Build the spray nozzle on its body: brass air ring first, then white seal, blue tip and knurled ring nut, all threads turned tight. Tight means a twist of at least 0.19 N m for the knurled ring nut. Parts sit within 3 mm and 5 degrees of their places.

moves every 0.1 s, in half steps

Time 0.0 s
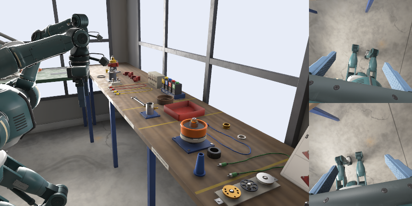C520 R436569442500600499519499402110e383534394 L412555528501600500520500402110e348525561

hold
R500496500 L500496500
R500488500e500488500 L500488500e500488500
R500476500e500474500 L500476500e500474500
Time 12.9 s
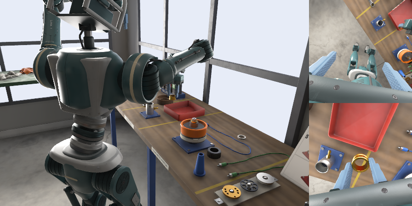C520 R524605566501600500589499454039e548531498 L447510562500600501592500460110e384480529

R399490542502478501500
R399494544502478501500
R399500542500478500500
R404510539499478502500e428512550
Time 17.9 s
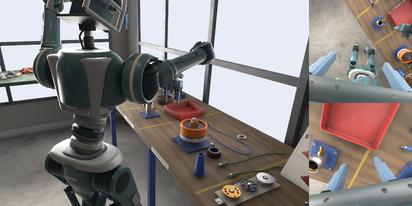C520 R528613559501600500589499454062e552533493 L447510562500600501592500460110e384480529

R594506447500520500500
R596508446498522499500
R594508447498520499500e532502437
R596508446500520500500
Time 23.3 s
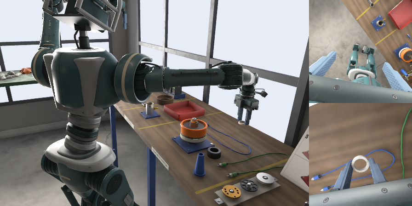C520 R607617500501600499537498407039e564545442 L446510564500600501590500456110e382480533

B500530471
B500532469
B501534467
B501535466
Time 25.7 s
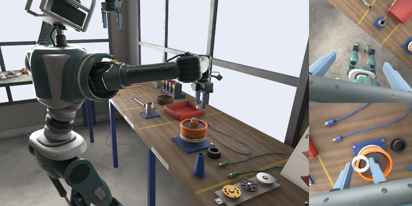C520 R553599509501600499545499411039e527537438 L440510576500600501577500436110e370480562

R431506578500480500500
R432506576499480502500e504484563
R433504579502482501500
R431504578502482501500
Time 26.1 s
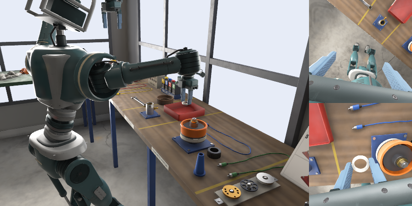C520 R538601526501600499558499418039e528535451 L440510576500600501577500436110e370480562

R431506578502482501500
R433506579500482500500
R434504577500482500500
R431506578501482503500
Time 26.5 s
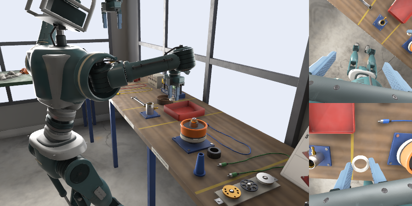C520 R525602541501600499567499426039e526534468 L440510576500600501577500436110e370480562

R431506578501482503500e477496579
R431506578500482500500
R434506577501482498500
R431510578502482501500
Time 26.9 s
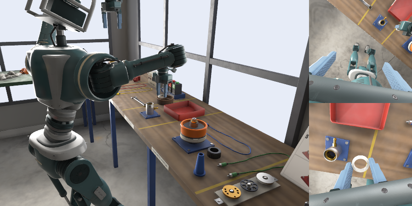C520 R508603561500600499578499437039e520535486 L440510576500600501577500436110e370480561

R434512577502482501500
R435522573502482501500
R438530570502482501500
R455538552500484500500
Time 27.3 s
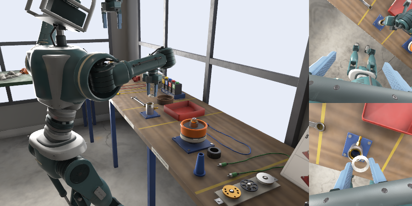C520 R495609576500600500586500448039e510539503 L440510576500600501577500436110e370480561

R474544533500488500500
R489540513
R497532503
R500518500
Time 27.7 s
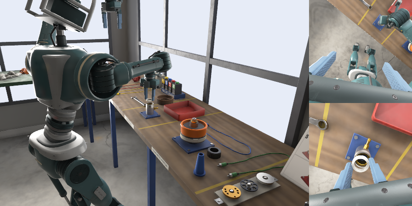C520 R492617579500600500588500452039e506545508 L440510576500600501577500436110e370480562

hold
hold
hold
R503502497
R504506495
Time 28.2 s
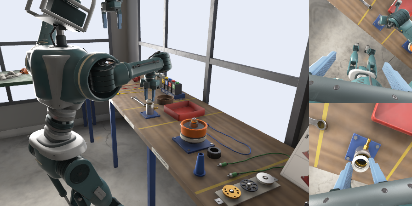C520 R493617579500600500588500452039e506545508 L440510576500600501577500436110e370480562

R504508495501500498500
R503508497
R501508496
R501510496e499498504
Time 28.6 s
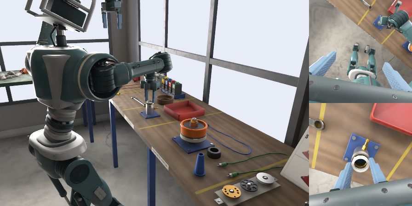C520 R493619578501600500588499452039e507546507 L440510576500600501577500436110e370480562

R501510498501500498500
R500508500501500498500
R500508500
R500508500
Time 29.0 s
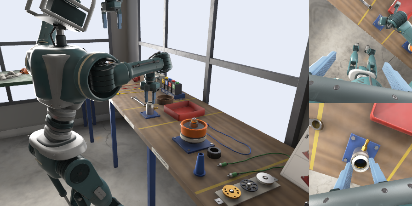C520 R493621578502600500588499452039e507546507 L440510576500600501577500436110e370480562

R500506500
hold
hold
hold
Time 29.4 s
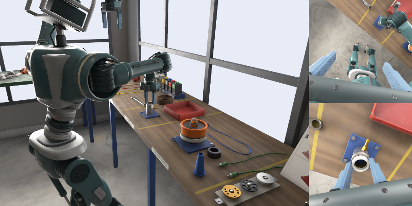C520 R493621578501600500588499452039e507546507 L440510576500600501577500436110e370480562

R502494501
R502488501
R502490501
hold
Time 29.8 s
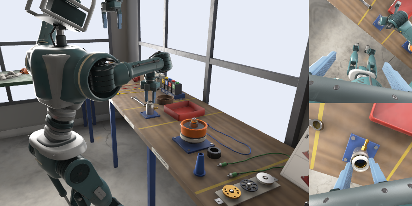C520 R493620578502600500587499452039e507545507 L440510576500600501577500436110e370480562

hold
hold
R499502502495500503500
R499506504487500506500
R497510501485500508500
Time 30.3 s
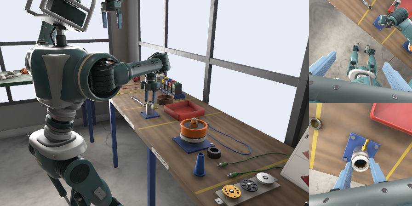C520 R493620578498600494588498452039e505547509 L440510576500600501577500436110e370480562

R496510499487500506500
R498506499494500504500
hold
hold
R498496499
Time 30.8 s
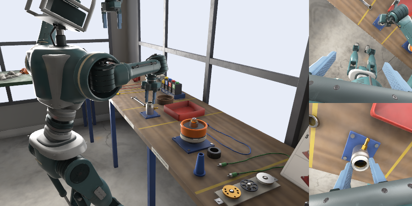C520 R493621578496599490588499452039e502549511 L440510576500600501577500436110e370480562

R498490499
R500490500
hold
hold
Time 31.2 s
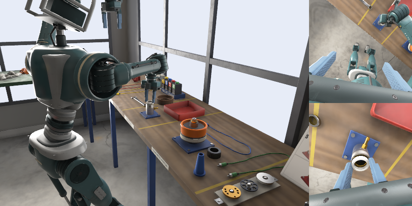C520 R493619578496599490588499452039e503548511 L440510576500600501577500436110e370480562

hold
R502502501497500501500
R501504503493500502500
R501506503492500504500
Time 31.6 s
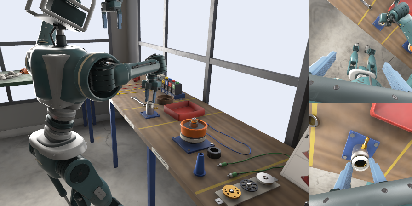C520 R493620578495599487588498452039e501549512 L440510576500600501577500436110e370480562

R500506500492500506500
R501506498492500506500
R498506499492500504500
R499508497493500502500
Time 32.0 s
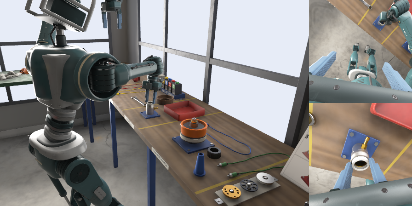C520 R493621578491598481587498452039e498551515 L440510576500600501577500436110e370480562

hold
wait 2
R499502497
R499500497500500500500
R501500498506500496500
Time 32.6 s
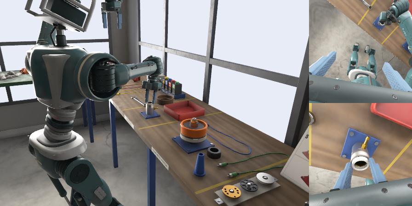C520 R493621578491598480587498452039e497551516 L440511576500600501577500436110e370480562

R501500498511500493500
R501500498515500492500
R500502500515500492500
R500502500515500492500
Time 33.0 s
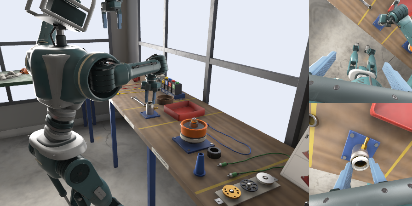C520 R493621578497599490588498452039e503548511 L440510576500600501577500436110e370480562

R501502498513500494500
R501504498510500495500
R500504500508500496500
hold
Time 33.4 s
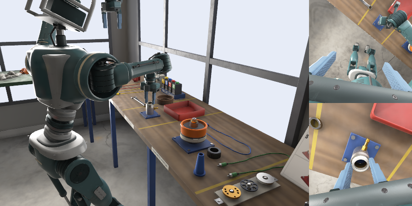C520 R493621578501600499588499452039e507547508 L440510576500600501577500436110e370480562

hold
R499502497500500500519
hold
hold
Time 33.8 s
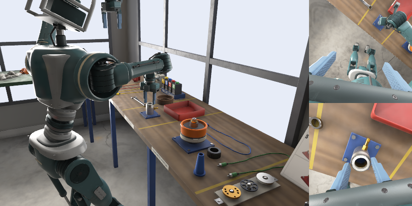C520 R493622578501600499588499452053e507546507 L440510576500600501577500436110e370480562

R502500501
hold
hold
hold
hold
